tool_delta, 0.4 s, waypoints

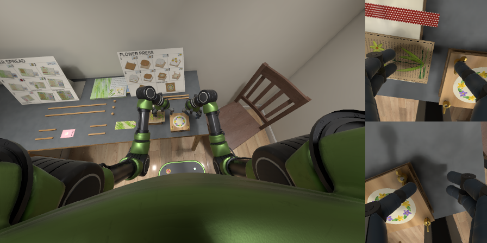R 58 730 381, 1 100 1, 98 0 -19, 43, tips 0 -23 143, 12 38 146, -12 37 147. L -129 721 385, -7 100 1, 99 7 9, 86, tips 0 51 146, 12 -52 147, -12 -52 147. Base. Camera 782, 0 91 41, 100 0 0

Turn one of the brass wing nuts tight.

R498502503500499499535t500465502i500500500m500500500 L497500521509498500512t500511500i500500500m500499500 B500500500
